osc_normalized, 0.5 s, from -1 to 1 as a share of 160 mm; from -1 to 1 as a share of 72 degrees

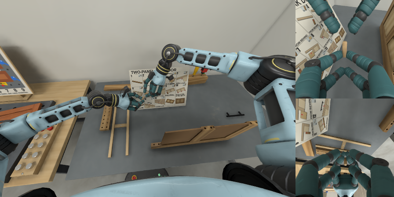R 481 -52 268, -13 42 -90, -96 -28 0, 15, tips 19 -16 131, 19 16 131, -19 15 131, -19 -16 131. L 464 0 217, 23 -82 -52, -96 -27 0, 3, tips 18 9 131, 19 -10 131, -19 -6 131, -19 6 131. Base. Camera 130 -8 662, 62 -7 -78, -10 -99 0

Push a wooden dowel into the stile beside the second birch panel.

[0.000, 0.000, 0.000, 0.000, 0.000, 0.000, 0.73, 0.000, 0.000, 0.000, 0.000, 0.000, 0.000, 0.000, 0.000, 0.000, 0.000, 0.000, 0.000, 0.000, 0.000, 0.000, -0.003, 0.001, -0.002, 1.00, 0.000, 0.000, 0.000, -0.006, -0.010, 0.008, 0.000, -0.011, 0.003, 0.000, 0.011, 0.003, 0.000, 0.000, 0.000]
